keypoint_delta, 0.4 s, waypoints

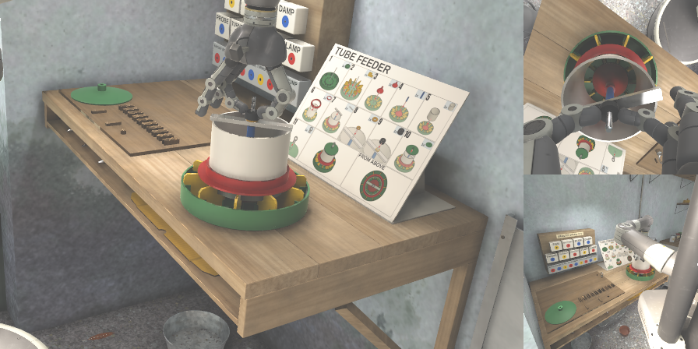R 19 402 1223, 1 100 0, -89 1 46, 22, tips 0 -25 158, 30 95 176, 0 20 160, -30 99 175. Camera 1433, 4 40 92, 100 -10 0

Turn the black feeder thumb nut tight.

R501501499494501485502500516t500496500i500500500m500504500r500500500
